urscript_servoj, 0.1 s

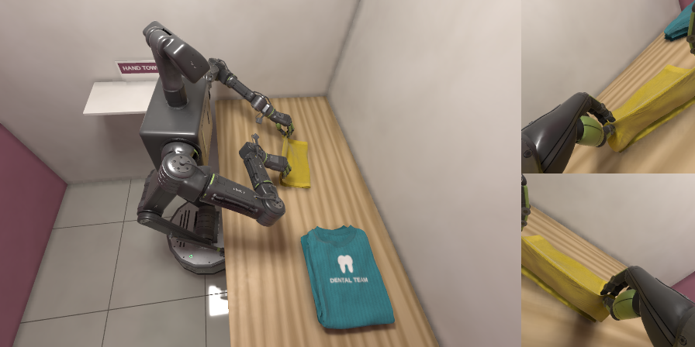R joints 64 12 -104 114 6 -102 108, 417 31 88, 32 2 -95, 95 -6 32, 0, tips 15 47 121, 24 59 126, 4 59 126, -13 52 122, -28 53 109. L joints 10 67 -36 122 18 -36 52, 456 263 89, 31 -11 -94, -92 23 -33, 0, tips 16 -43 123, 23 -58 126, 5 -57 126, -13 -50 121, -27 -51 110. Torso joints 461. Base. Camera 233 -625 1020, 7 56 -82, 100 -2 7
servoj([1.1245, 0.2099, -1.8089, 1.9945, 0.1056, -1.7745, 1.8820]) # right
rq_move(255) # right
set_thumb([0.015, 0.047, 0.121]) # right
set_index([0.024, 0.059, 0.126]) # right
set_middle([0.004, 0.059, 0.126]) # right
set_ring([-0.013, 0.052, 0.122]) # right
set_little([-0.028, 0.053, 0.109]) # right
servoj([0.1714, 1.1679, -0.6217, 2.1221, 0.3101, -0.6342, 0.8997]) # left
rq_move(255) # left
set_thumb([0.016, -0.043, 0.123]) # left
set_index([0.023, -0.058, 0.126]) # left
set_middle([0.005, -0.057, 0.126]) # left
set_ring([-0.013, -0.050, 0.121]) # left
set_little([-0.027, -0.051, 0.110]) # left
set_torso([0.461])
set_base([0.000, 0.000, 0.0000])

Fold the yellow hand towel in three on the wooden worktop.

servoj([1.0979, 0.1948, -1.8431, 1.9928, 0.0667, -1.7958, 1.9114]) # right
set_thumb([0.021, 0.079, 0.101]) # right
set_index([0.019, 0.034, 0.114]) # right
set_middle([0.005, 0.044, 0.119]) # right
servoj([0.0774, 1.1705, -0.5835, 2.1293, 0.2198, -0.5938, 0.9551]) # left
set_thumb([0.021, -0.080, 0.100]) # left
set_index([0.019, -0.032, 0.114]) # left
set_middle([0.005, -0.043, 0.119]) # left
set_base([0.000, 0.000, 0.0001])
